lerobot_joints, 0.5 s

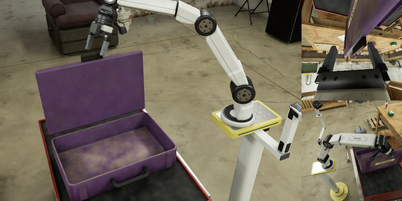R joints 30 28 54 22 81 -55, 635 -217 375, 43 19 -88, -43 90 -1, 68. Camera 886 811 829, -35 -76 -54, -91 41 1
{"j1.pos": 29.7, "j2.pos": 28.1, "j3.pos": 53.9, "j4.pos": 22.4, "j5.pos": 81.1, "j6.pos": -55.2, "grip.pos": 100}

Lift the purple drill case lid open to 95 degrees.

{"j1.pos": 27.7, "j2.pos": 19.6, "j3.pos": 57.1, "j4.pos": 14.4, "j5.pos": 84.3, "j6.pos": -50.8, "grip.pos": 100}
